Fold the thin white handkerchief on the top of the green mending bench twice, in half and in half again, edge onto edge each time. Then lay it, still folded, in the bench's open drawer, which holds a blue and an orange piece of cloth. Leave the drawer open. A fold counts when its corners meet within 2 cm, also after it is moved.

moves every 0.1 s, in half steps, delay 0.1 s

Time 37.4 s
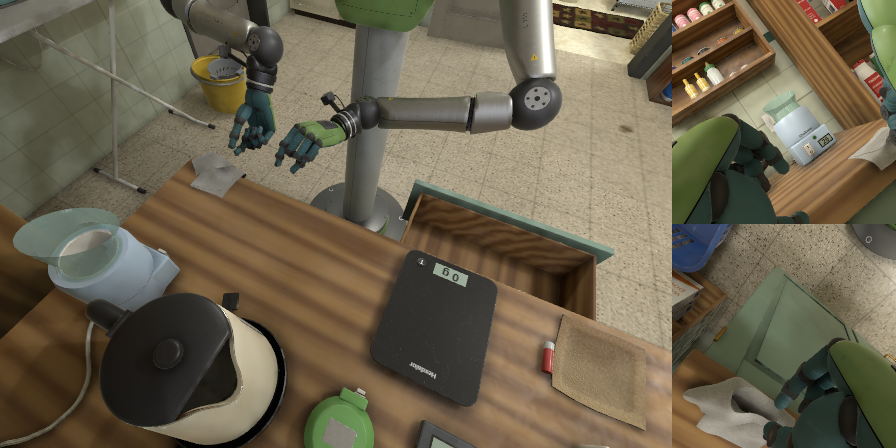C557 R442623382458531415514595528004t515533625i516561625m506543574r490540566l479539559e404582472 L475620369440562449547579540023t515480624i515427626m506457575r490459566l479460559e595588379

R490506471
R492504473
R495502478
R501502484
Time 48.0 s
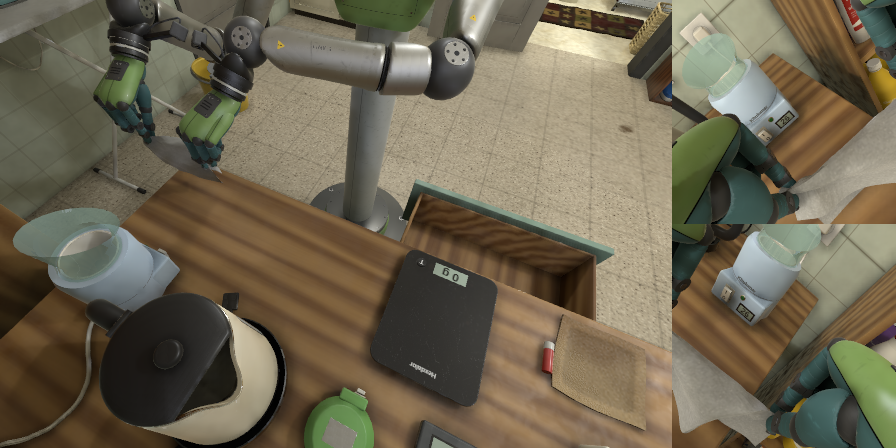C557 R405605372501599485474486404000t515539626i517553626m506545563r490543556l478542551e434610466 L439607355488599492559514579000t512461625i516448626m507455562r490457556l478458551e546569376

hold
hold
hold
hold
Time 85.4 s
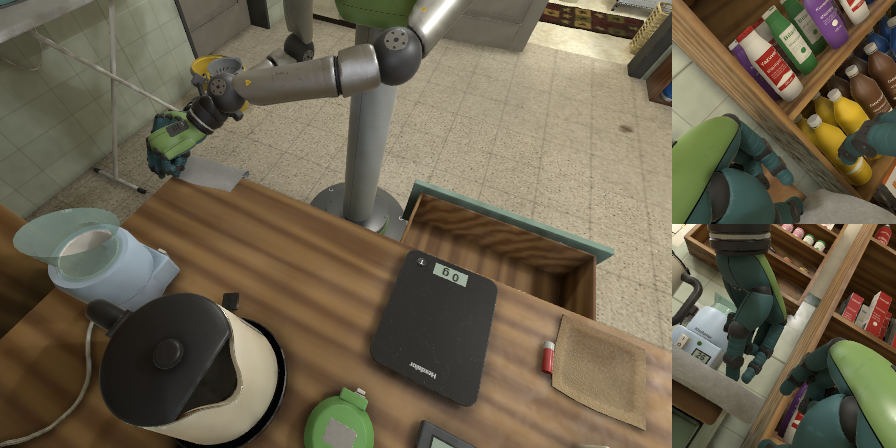C557 R403631385481541411489409461028t515517624i515577625m507544574r490540566l478539560e473623494 L410626368469593479577537552003t514466624i515439625m506457574r490460566l479461560e528573391

L506502507
L504502507t500504501
L504502507
L504502507
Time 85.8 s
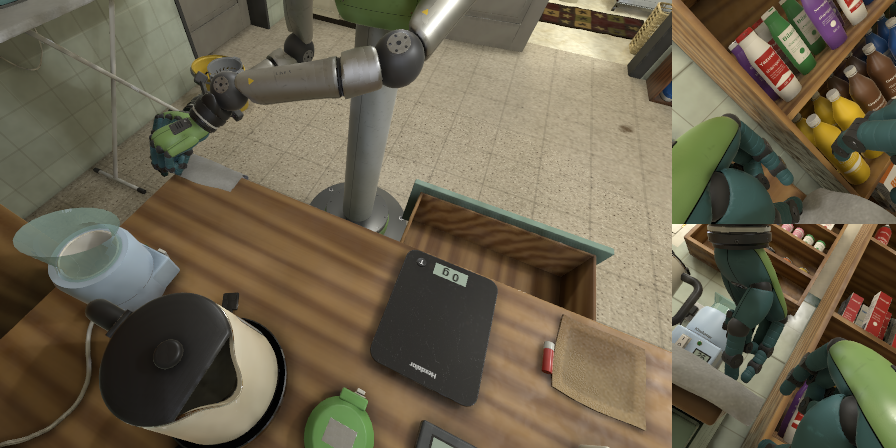C557 R403631385481541411489409461028t515517624i515577625m507544574r490540566l478539560e473623494 L411626369469593479577538552003t514466624i515439625m506457574r490460566l479461560e529574390

Lt501505501
L500502502
Lt501505501
Lt501506501
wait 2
R505502495 Lt502506501
R512502491
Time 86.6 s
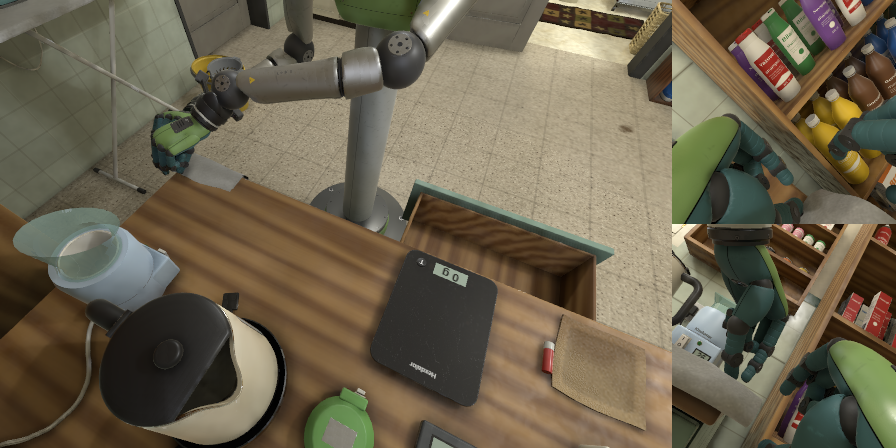C557 R403631385481541411489409461028t515517624i515577625m507544574r490540566l478539560e474623493 L411626370469593479577538552004t514467624i515439625m506457574r490460566l479461560e530574390

R522502487
R526502486
R522500487
R514498489
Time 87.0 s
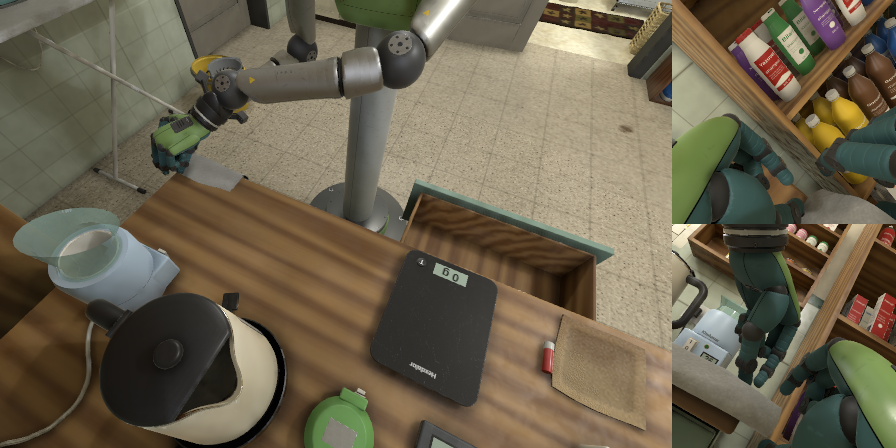C557 R407632383481541411489409461028t515517624i515577625m507544574r490540566l478539560e476623492 L411626370469593479577538552005t515468624i515439625m506457574r490460566l479461560e530574390

R507498494
hold
hold
hold
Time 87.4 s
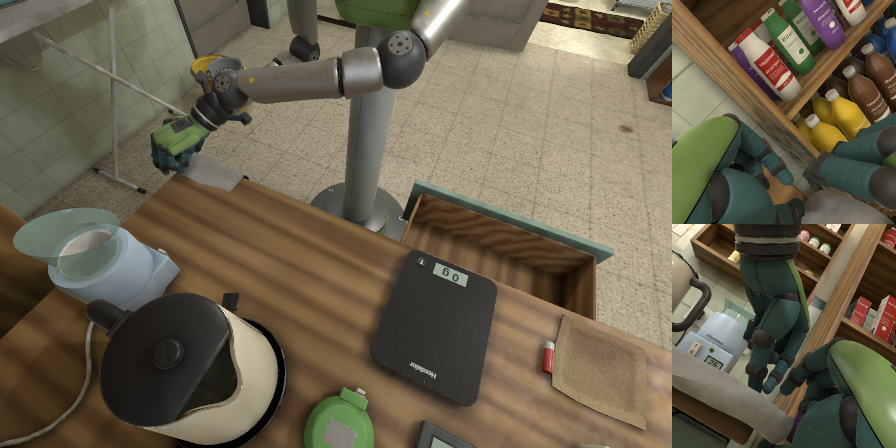C557 R409631382481541411489409461028t515517624i515577625m507544574r490540566l478539560e478623492 L411626370469593479577538552005t515468624i515439625m506457574r490460566l479461560e530574390

R500500500t500505500i500496500
R500498498
R502496498t500505500i500496500
R502494500t500504500i500496500
R500496500t500503500i500496500
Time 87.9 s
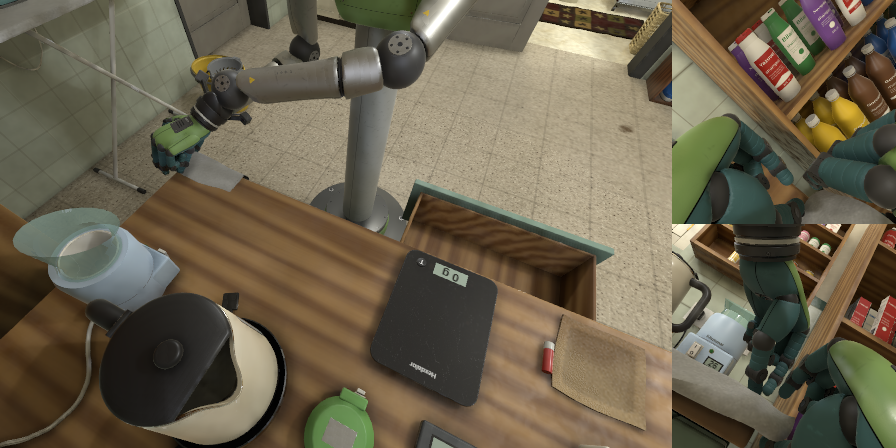C557 R409631381481541411489409461020t515523624i515572625m507544574r490540566l478539560e478623492 L411626370469593479577538552005t515468624i515439625m506457574r490460566l479461560e530574390

R500496500t500503500i500496500
R502494500t500503500i500496500 Lt500504502
R502494500t500504500i500496500
Ri500496500
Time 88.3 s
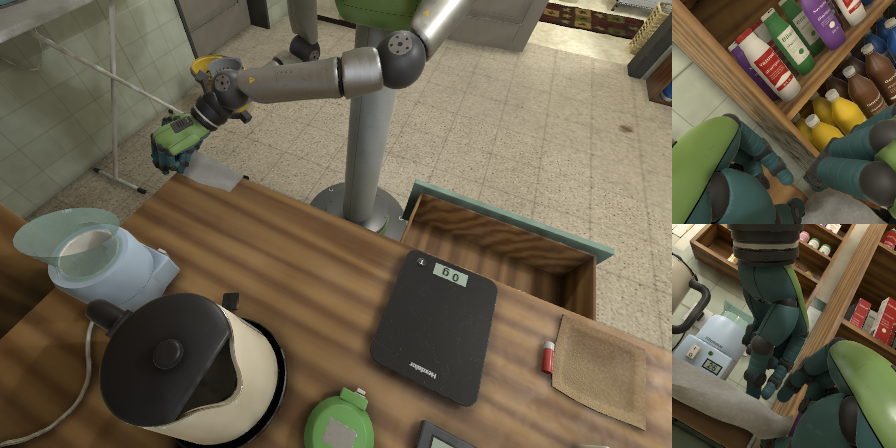C557 R410629381481541411489409461014t515526624i515567625m507544574r490540566l478539560e478623492 L411626370469593479577538552005t515468625i515439625m506457574r490460566l479461560e530574390

R500496500t500504500i500496500
Rt500504500i500496500
Rt500504500i500496500 Lt501505500
Rt500504500i500496500
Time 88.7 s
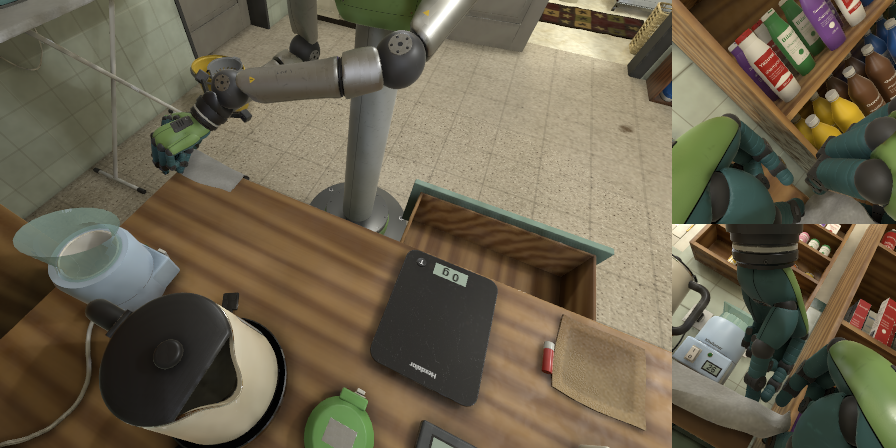C557 R410629381481541411489409461008t515530624i516563625m507544574r490540566l478539560e478623492 L411626370469593479577537552005t515468625i515439625m506457574r490460566l479461560e530574390

Rt500504500i500496500
Rt500504500i500496500
Rt500504500i501495500
Rt500504500i501495500
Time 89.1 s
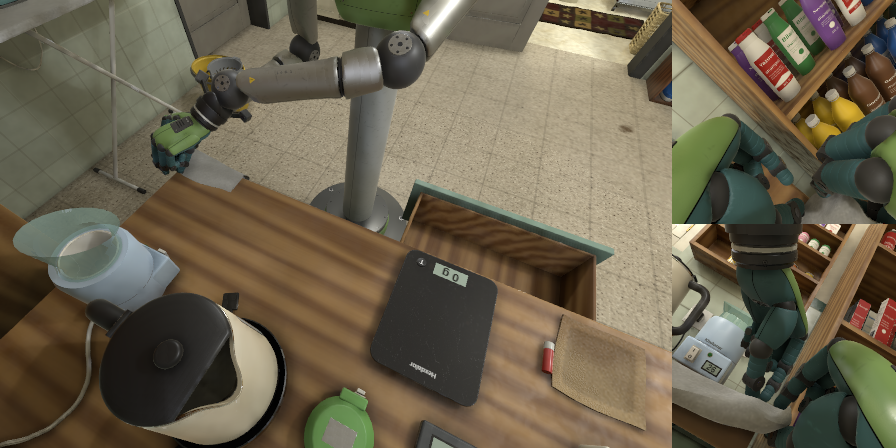C557 R410629381481541411489409461001t515535624i516558625m507544574r490540566l478539560e478623492 L411626370469593479577537552005t515468624i515439625m506457574r490460566l479461560e530574390

Rt500504500i501495500
Rt500504500i501495500
Rt499504500i500495500 Lt500504501
Rt500505500i501495499
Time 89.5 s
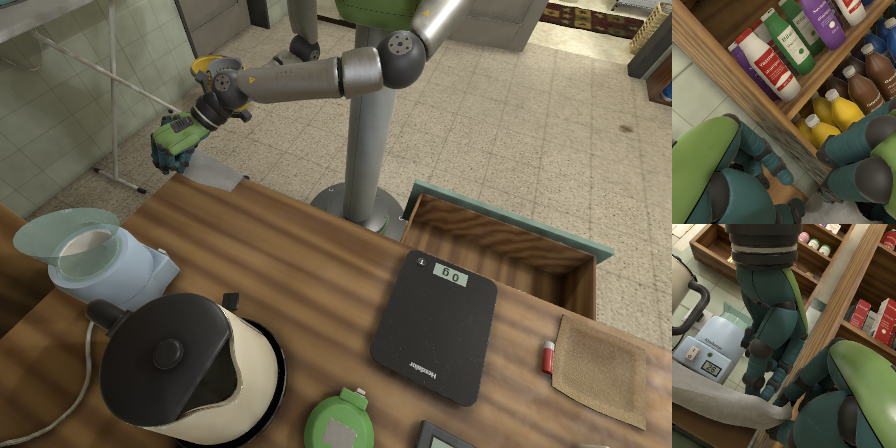C557 R410629381481541411489409461000t515538625i517554626m507544574r490540566l478539560e478623492 L411626370469593479577538552005t515468624i515439625m506457574r490460566l479461560e530574390

Rt500506500i501493498
Ri500497499
Rt501509497i501492498m500500499r500500499l501500499
Rt501514495i502488496m500500497r500500497l501500497
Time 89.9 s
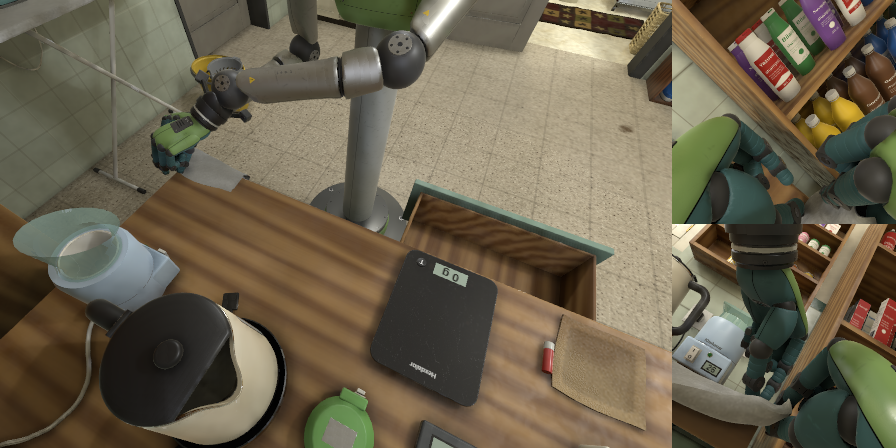C557 R410629381481541411489409461000t514538626i516553626m507544574r490540566l478539560e478623492 L411626370469593479577537552005t515468624i515439625m506457574r490460566l479461560e530574390

Rt502516494i503485494 L500502500
Rm500500497r500500497 L503490495
Rm500500497r500500497l501500497 L509478492
Rm500500497 L530476488502498498500t500499500e528488468
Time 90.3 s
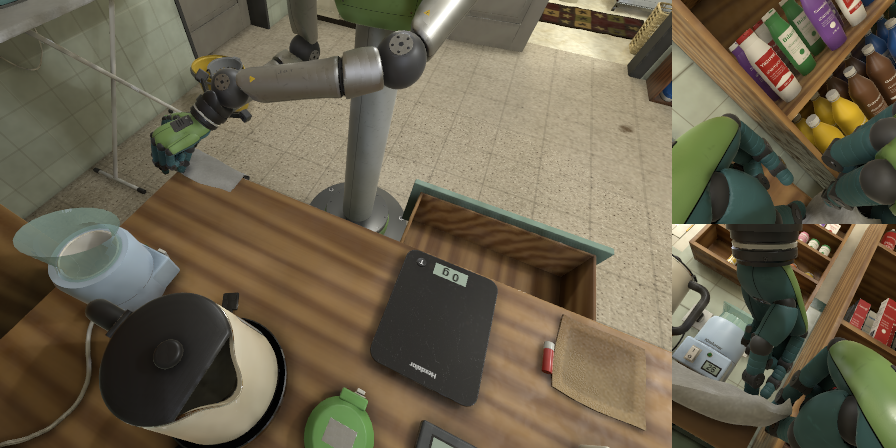C557 R410629381481541411489409461000t516539625i519553626m507544570r490540562l479539557e478623492 L412624369469593479577537552008t515471625i515439625m506457574r490460566l479461560e531573388

Rm500500497r500500497 L552482485504496497500t500497499e548492457
Rm500500497r500501497l500500498 L566492484503494495500e559500459
Rm500500497l500500498 L567496488503494495500e558504465
Rm500500497r500501497l500500498 L567498488503494495500t500499500e558504467
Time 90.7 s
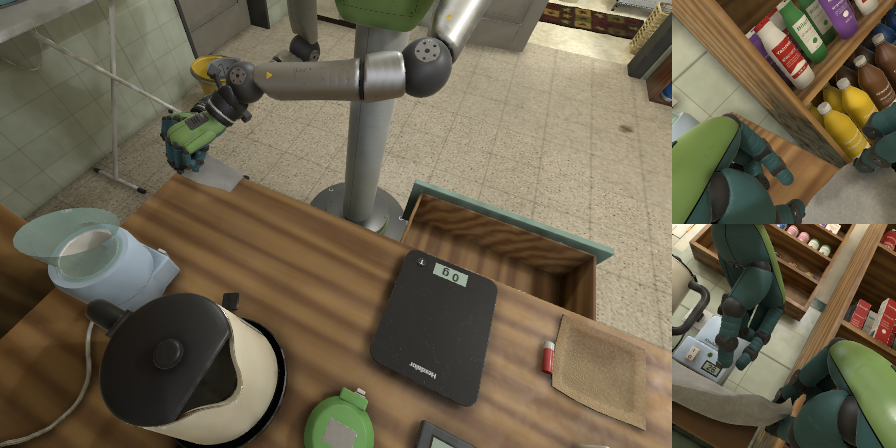C557 R410629381481541411489409461000t516539625i519553626m507544567r490540559l479539554e478623492 L425622366472594480576534556006t515468624i515439625m506457574r490460566l479461560e542573380

Rm500500497l500501498 L569502488503494495500e557502472
Rr500501498 L559508490503494495500
Rm500501498 L545514492
Rr500501499l500501499 L530518496
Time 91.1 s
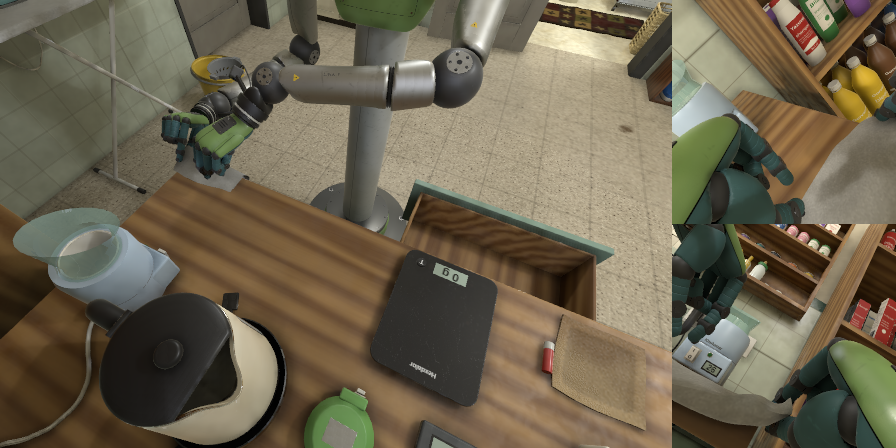C557 R410629381481541411489409461000t516539625i519553626m507544564r490541557l478540552e478623492 L438623364476595480574531560005t515468624i515439625m506457574r490460566l479461560e554574375

Rr500501499 L516518499
Rl500501499 L508514500
Rr499502499
L500500500
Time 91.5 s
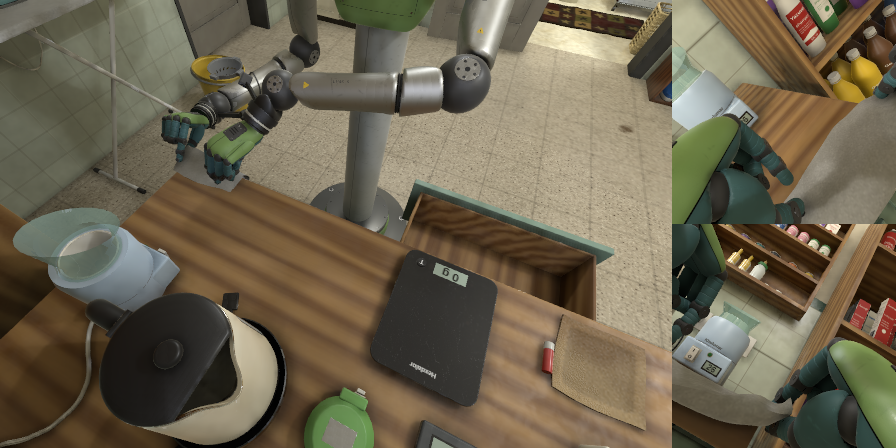C557 R410629381481541411489409461000t516539625i519553626m507545563r490543556l478542551e478623492 L441626364476595481574531559005t515468624i515439625m506457574r490460566l479461560e556576375

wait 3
L500502500
L500506500
L500508500
hold
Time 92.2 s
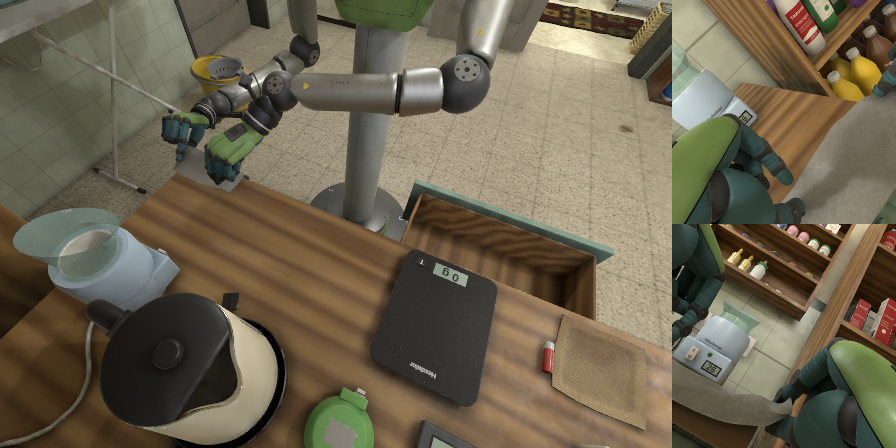C557 R410629381481541411489409461000t516539625i519553626m507545563r489543556l478542551e478623492 L441626364476595480574531559004t515467624i515439625m506457574r490460566l479461560e556576375

L500504498
L497504496
L496502493500498500500
L496502491t500502501
L496500491
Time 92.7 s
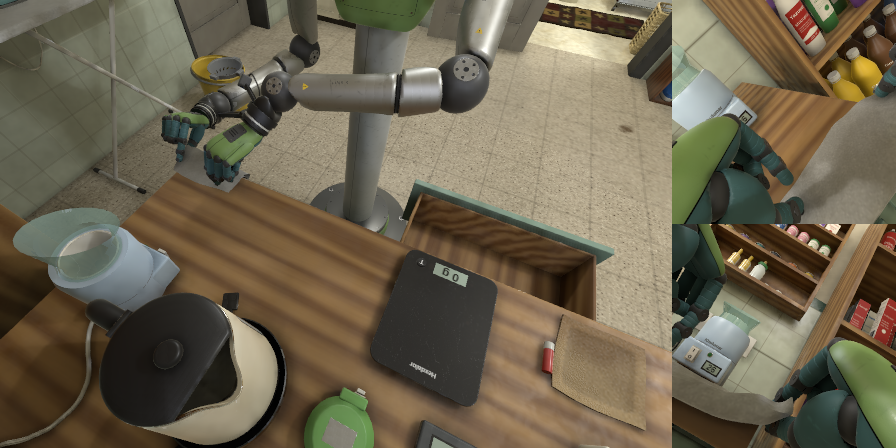C557 R410629381481541411489409461000t516539625i519553626m507545563r489543556l478542551e478623492 L440626363476595480574531560004t515467624i515439625m506457574r490460566l479461560e555576375

L496500493
L496502493t499502500
L496502493
L498500492
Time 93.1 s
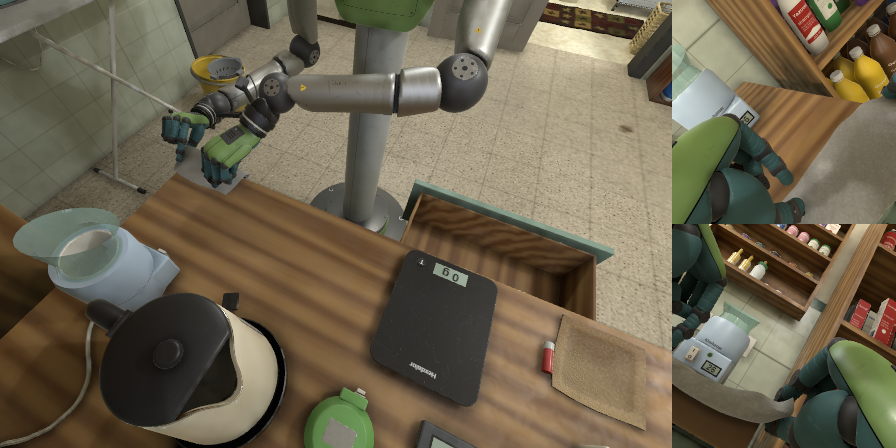C557 R410629381481541411489409461000t516539625i519553626m507545563r489543556l478542551e478623492 L439626361476595480574531560005t515468625i515439625m506457574r490460566l479461560e554576375

hold
hold
hold
L502490500
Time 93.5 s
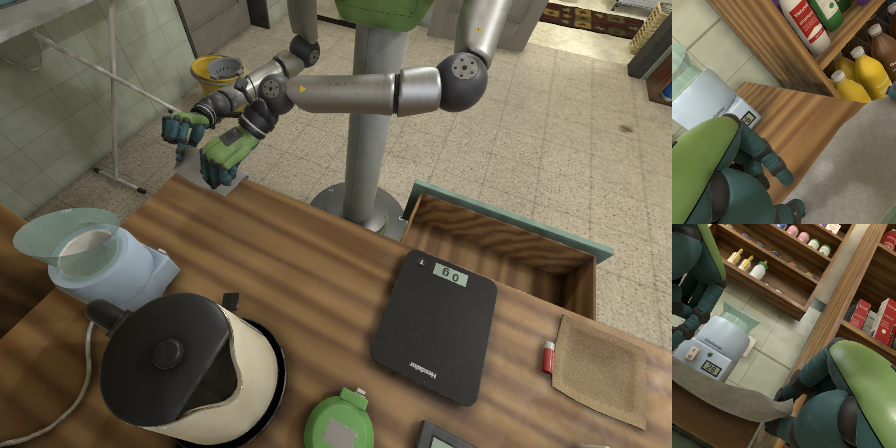C557 R410629381481541411489409461000t516539625i519553626m507545563r489543556l478542551e478623492 L439626360476595480574531560006t515469624i515439625m506457574r490460566l479461560e554576375

R500498498501502504500 L504478499
R504486497508502517500e488498519 L514468499498502502500t500499500
R507472496515504532500e466494544 L529466500497504505500t500502500i499497500
R517456494525506552500e442488565 L553468501492504510500t500506500i499493500
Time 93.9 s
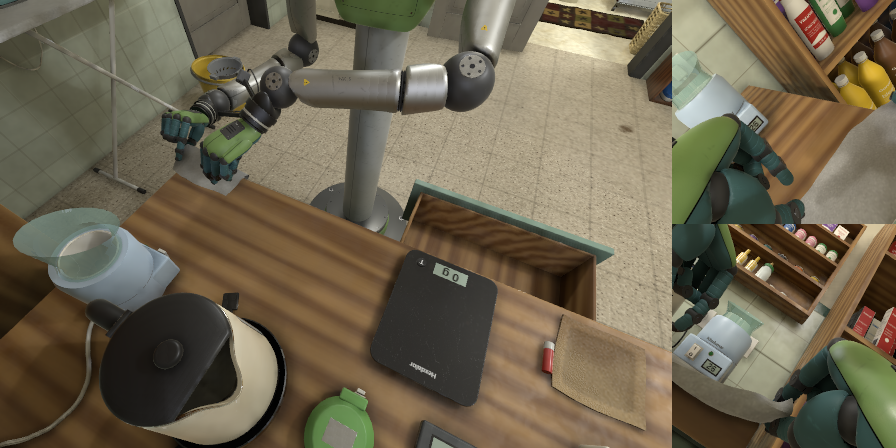C557 R410626381474543413500410456000t516539625i519553626m507545563r489543556l478542551e474622497 L443620360474594479574533559006t515469624i515439625m506457574r490460566l479461560e559574373

R529450490530506565500e419480572 L568476504491504514500
R529460490524506554500 L558486504492504512500i500495500
R521478492516504536500 L535492503495504507500
R517486492512502526500 L525494503495502505500
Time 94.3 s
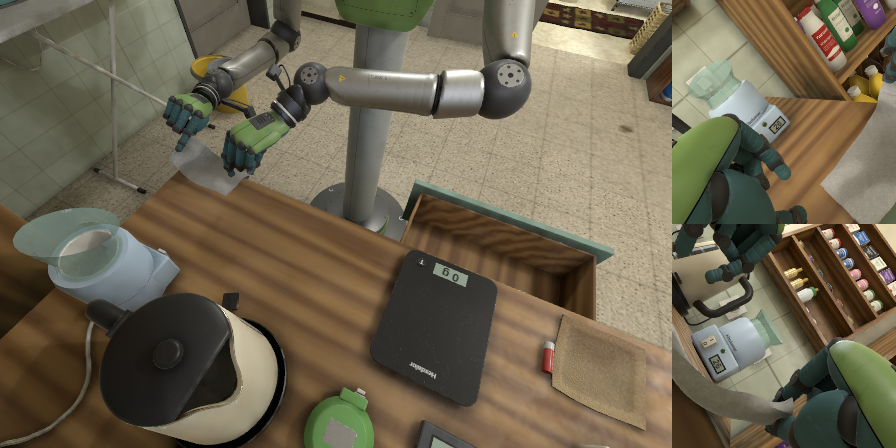C557 R414618379453543423530426440000t516539625i519553626m507545563r489543556l478542551e459618509 L454616361466591475572542554015t515474624i515432625m506457574r490460566l479461560e573576371

R516484490509500525500 L527494502495502505500
R518484490509500525500e357434522 L527494501497502505500
R520486490510502529500e356424504 L529492500497502507500e536498498
R536486484518504545500e376428473 L547488502494504509500e560502502
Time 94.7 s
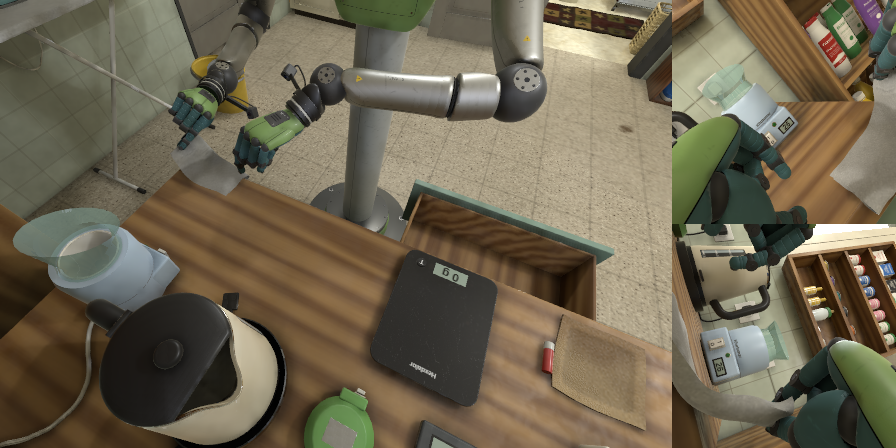C557 R418614377444539427544438434000t516539625i519553626m507545563r489543556l478542551e431606513 L460614361461588473571547552015t515475624i515432625m506457574r490460566l479461560e581577371

R552482477526504564500e392436441 L568484504488506513500e584508509
R560494475530504573500e423456424 L562486503490506512500e576508513
R558502475530504573500e449472415 L544490503494504509500e555506511
R545506480525502558500e466480425 L523496501
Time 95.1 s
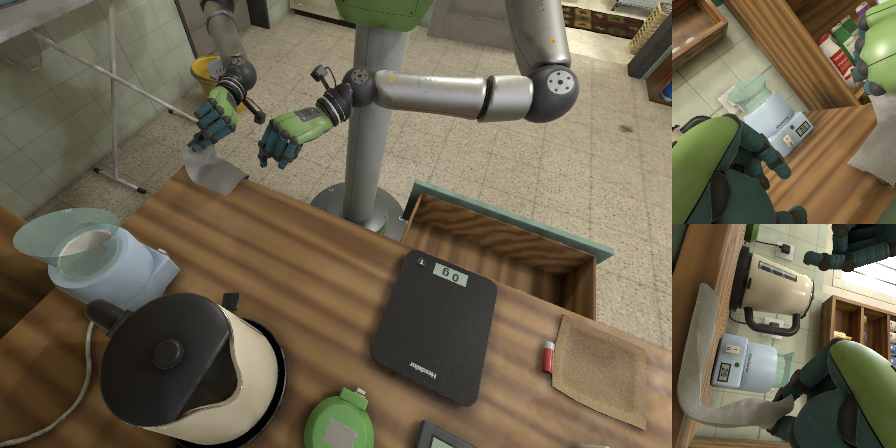C557 R428611373428522434561475425000t515540625i519553626m507545563r489543556l478542551e416597503 L471611361454583469569556546015t515475624i515432625m506457574r490460566l479461560e594578372

R530510486517500541500e471478441 L506498501
R524512489513498532500e464462434
R522510489512498528500e454442418
R523510491512498528500e455430403
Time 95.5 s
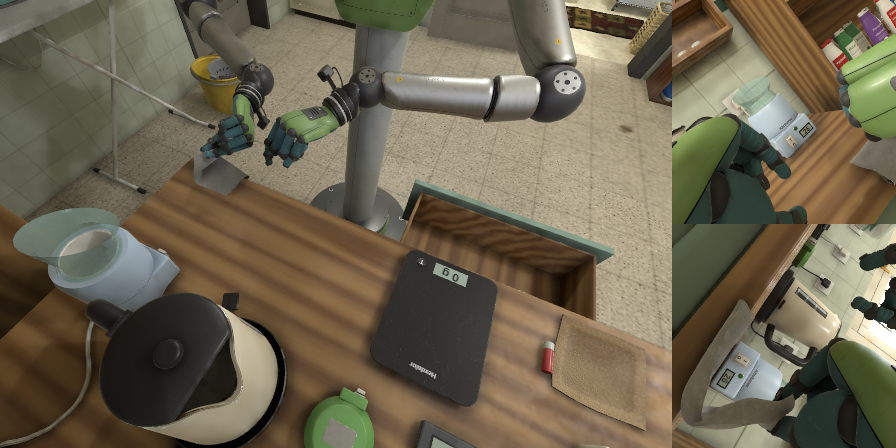C557 R435612369423505436564507423000t515540625i519553626m507545563r489543556l478542551e406587482 L473611362453582468568557546015t515475624i515432625m506457574r490460566l479461560e597578373

R519514494512498530500e466424395
R517518494513498532500e479424390
R515520493513498532500e494426387
R513520493513500532500e509428386
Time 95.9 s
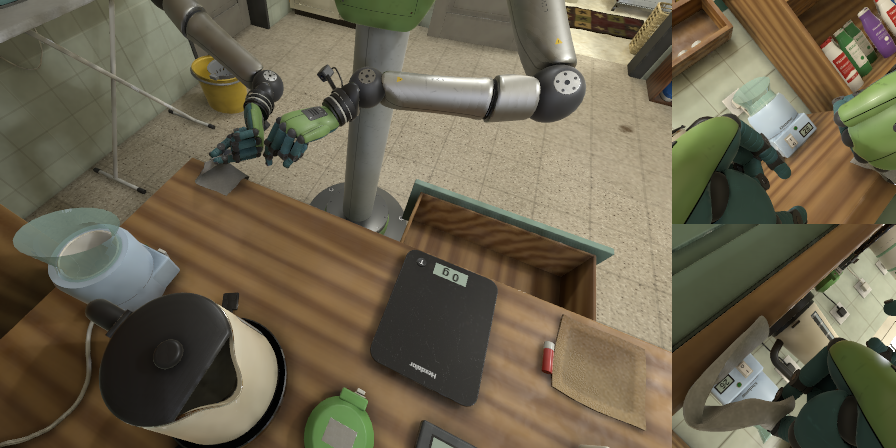C557 R439615368424492435560528425000t515540625i519553626m507545563r489543556l478542551e401571459 L473611362453582468568557546015t515475624i515432625m506457574r490460566l479461560e597578373

R513520495513500534500e523432385
R513526495517498541500e541430377
R509532496520498547500e563430372
R504526497517498541500e567444392
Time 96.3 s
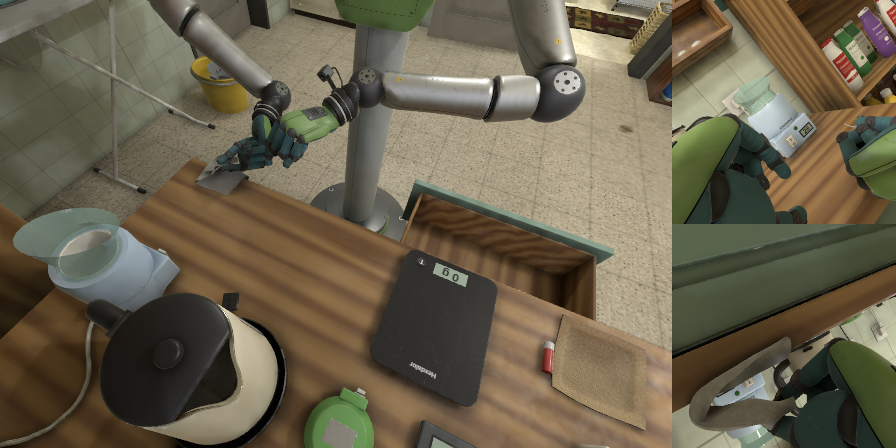C557 R442620366430477433549554431000t514540625i519553626m507545563r489543556l478542551e410556433 L473611362453582468568557546015t515475624i515432625m506457574r490460566l479461560e597578373

R502520500512500530500e554464427
R500512502510500516500e533484462
hold
hold
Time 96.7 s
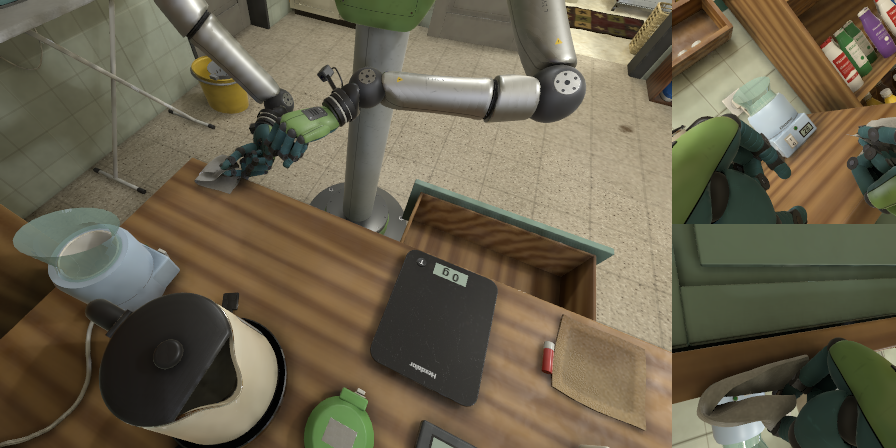C557 R442622366434471431540565435000t514540625i519553626m507545563r489543556l478542551e417550423 L473611362453582468568557546015t515475624i515432625m506457574r490460566l479461560e597578373

hold
R504502499 L485494499505498495500
R505502497 L467488499510494488500
R507500494 L447480499516492478500
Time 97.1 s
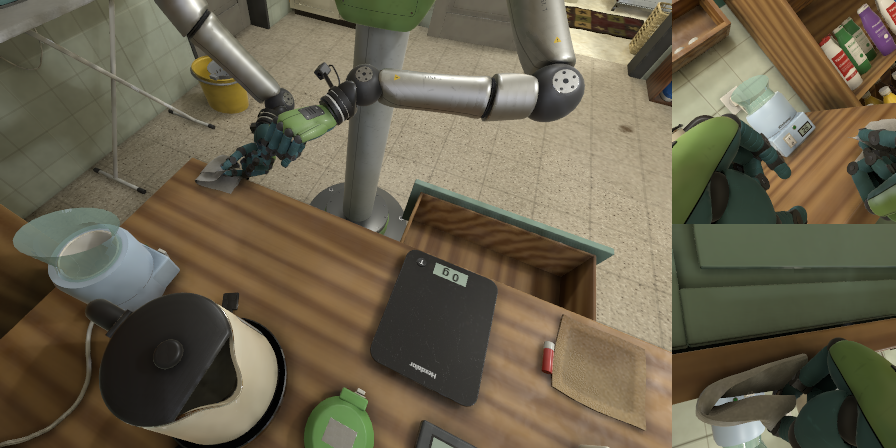C557 R443622366434472430540565435000t514540625i519553626m507545563r489543556l478542551e417551423 L469610361457585470570552549015t515475624i515432625m506457574r490460566l479461560e592576371

R507498494 L434474500521490473500
R507500494e510498490 L428472499524488470500e385436477
R505500497 L433474500522488471500
R504500497 L445478499519492475500
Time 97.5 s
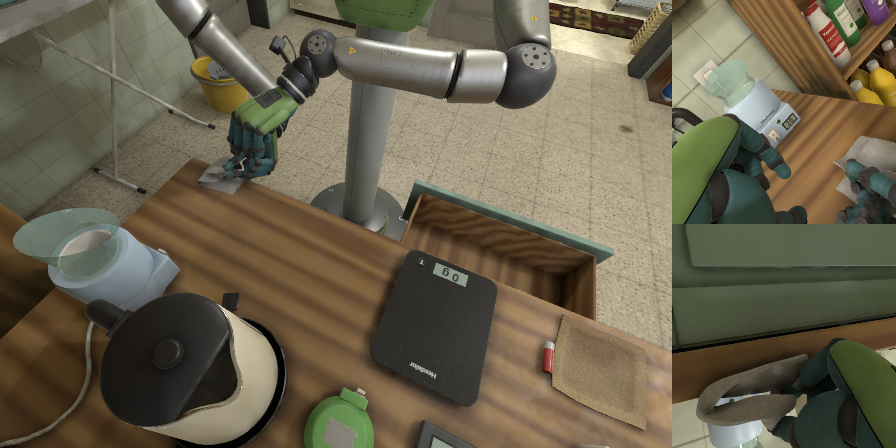C557 R444622365434472430541565435000t514540625i519553626m507545563r489543556l478542551e419550421 L455605361479596483574528562015t515475624i515432625m506457574r490460566l479461560e569564366

L461484500513494483500
L480490500506496491500
hold
hold
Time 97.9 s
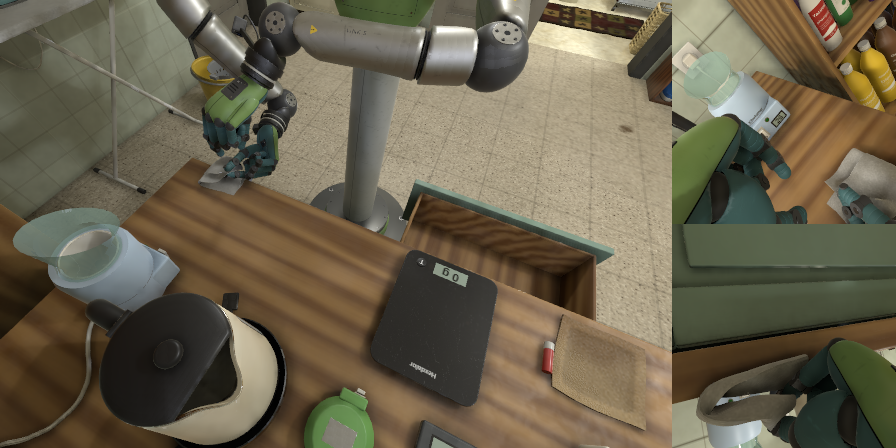C557 R444622365434472430541565435000t514540625i519553626m507545563r489543556l478542551e419550421 L450603362488599489574517565015t515475624i515432625m506457574r490460566l479461560e560560367

hold
L516508499495502507500
R500498500 L533514499489506515500
R502492498496502491500e486506513 L553520501484508522500
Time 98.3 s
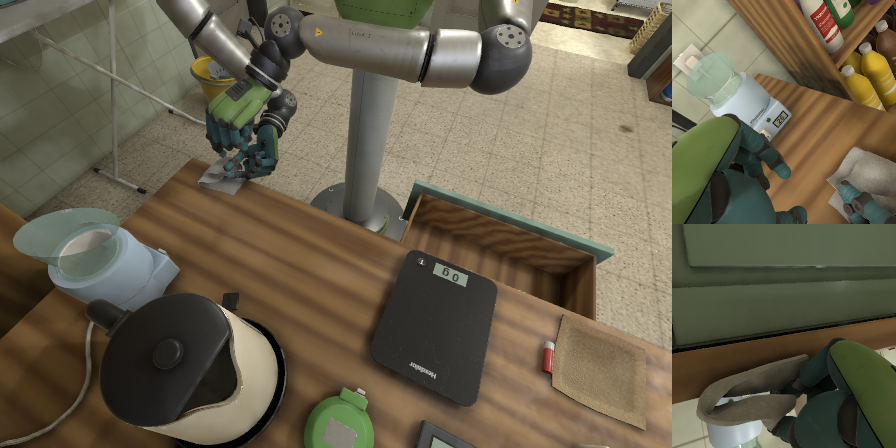C557 R444622365434472430541565435000t514540625i519553626m507545563r489543556l478542551e419550421 L454604361482597485574524563015t515475624i515432625m506457574r490460566l479461560e566563366

R500486498491502477500e470512531 L564524501479510527500
R496478501484502464500e454518553 L572528501476512530500
R493470504480502453500e442524574 L570528502478512529500
R479464508477504439500e435518589 L558524502483510524500
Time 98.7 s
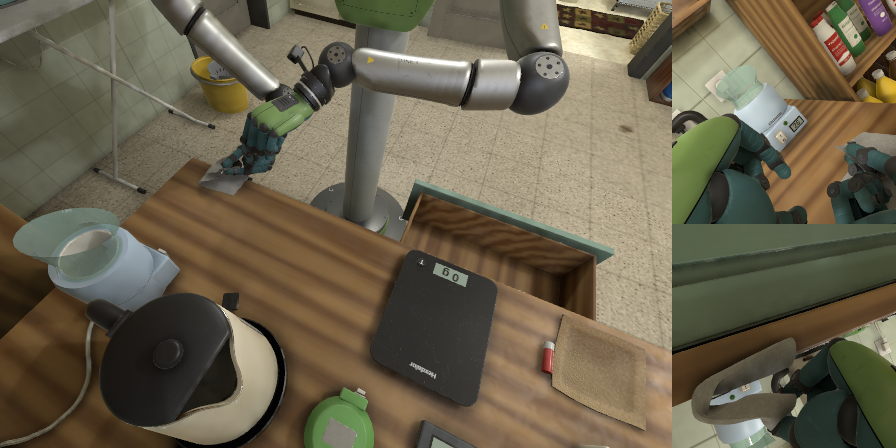C557 R443618365427483434553545429000t514540625i519553626m507545563r489543556l478542551e409554432 L467609361460587472571549551015t515475624i515432625m506457574r490460566l479461560e589574369

R468462513473502430500e434514606 L541516502487508517500
R455464520472502424500e439504609 L523510501492504510500
R448472523472500424500e450492603
R444482524473498428500e461488596
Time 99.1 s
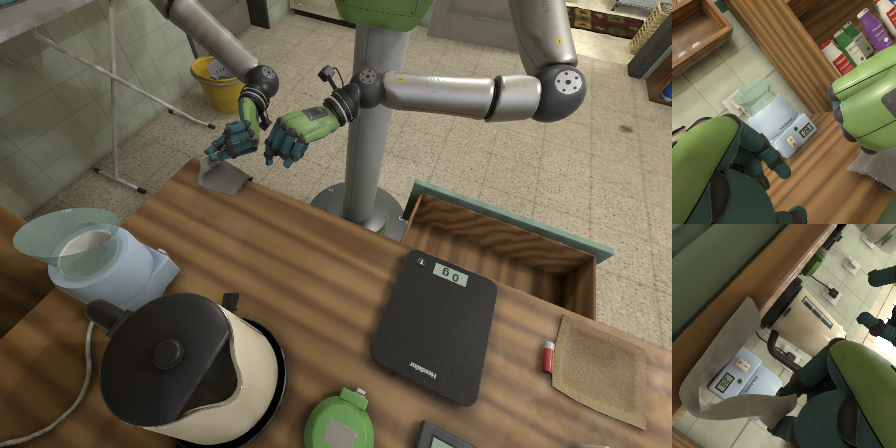C557 R434611369424512436564496423000t514540625i519553626m507545563r489543556l478542551e397555455 L473611362452582468568558545015t515475624i515432625m506457574r490460566l479461560e598579373

R440494527473498430500e470490590
R438502527473498430500e479492582
R440512527473498432500e486498568
R442522525473496430500e493504555
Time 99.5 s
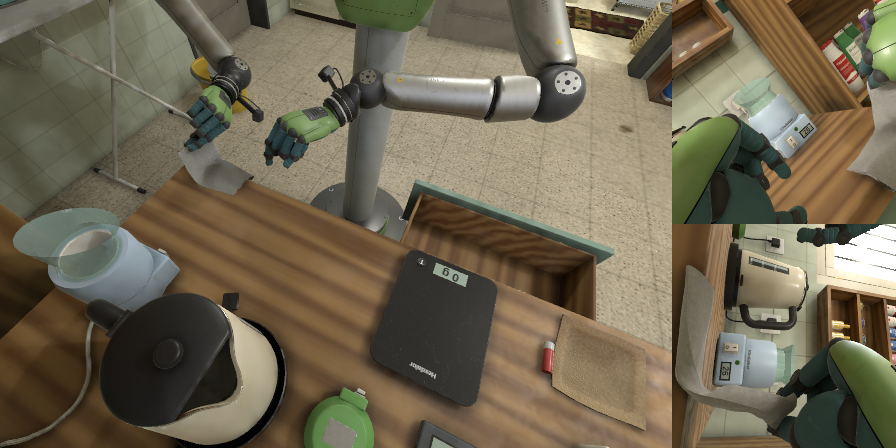C557 R421612375437534430551450430000t514540625i519553626m507545563r489543556l478542551e392553473 L473611362452582468568558545015t515475624i515432625m506457574r490460566l479461560e598579373

R446532524471496429500e498510537
R451540521471496429500e502520518
R459546517471494430500e507530503
R470546512472494436500e510536490
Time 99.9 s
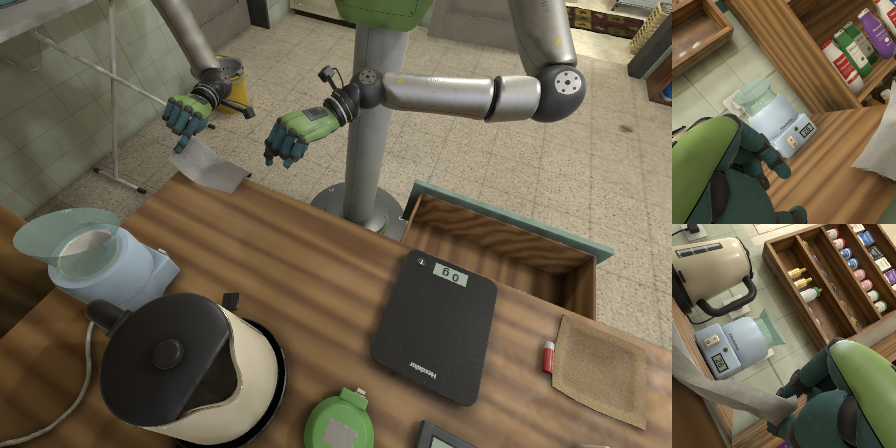C557 R411621379463545419517417447000t514540625i519552626m507545563r489543556l478542551e392557478 L473611362452582468568557545015t515475624i515432625m506457574r490460566l479461560e598579373

R483540508477496448500e512536481
R490532502481496459500
R494524501486498472500
R498514500493500485500
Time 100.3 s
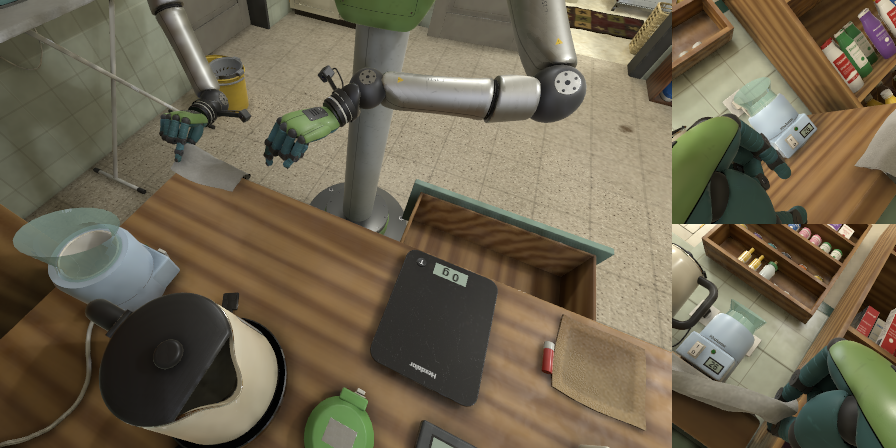C557 R409628380480541411491409460000t514540625i519552626m507545563r489543556l478542551e394564474 L473611362452582468568557545015t515475624i515432625m506457574r490460566l479461560e598579373

R500504500
hold
hold
hold
L494510511497498505500t501504500i500496500
